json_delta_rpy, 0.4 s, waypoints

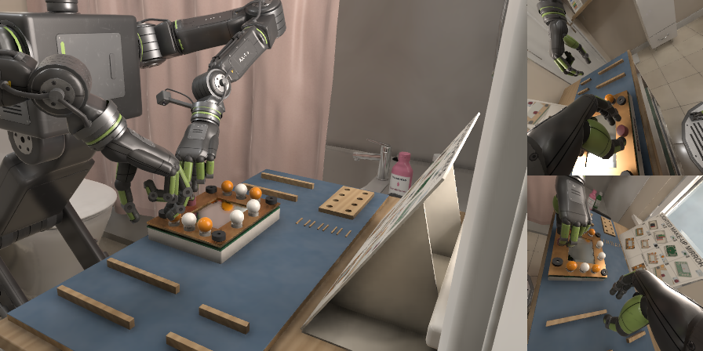R 452 -212 138, -1 0 -100, 58 82 -1, 37, tips 15 21 124, 24 73 125, 6 73 125, -10 40 66, -21 39 59. L 356 -2 81, 0 0 -100, -34 94 0, 28, tips 15 -25 124, 24 -68 125, 6 -68 125, -10 -40 66, -22 -39 59. Base. Camera 894 -661 423, -46 82 -34, 87 50 3

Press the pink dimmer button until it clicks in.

{"right": {"position": {"x": 0.2, "y": 0.0, "z": -0.2}, "rotation": {"roll": 0.0, "pitch": 0.1, "yaw": 0.0}, "grip": 0.39, "middle": {"middle_x": 0.0, "middle_y": 0.3, "middle_z": 0.0}, "ring": {"ring_x": -0.1, "ring_y": -0.1, "ring_z": -0.8}, "little": {"little_x": -0.4, "little_y": 0.0, "little_z": -0.1}}, "left": {"position": {"x": -0.7, "y": 0.2, "z": -11.9}, "thumb": {"thumb_x": -0.1, "thumb_y": -0.5, "thumb_z": -0.2}, "index": {"index_x": 0.0, "index_y": -0.1, "index_z": 0.0}, "middle": {"middle_x": 0.2, "middle_y": 0.3, "middle_z": 0.1}, "ring": {"ring_x": 0.0, "ring_y": 0.0, "ring_z": 0.2}, "little": {"little_x": 0.4, "little_y": 0.0, "little_z": -0.1}}}
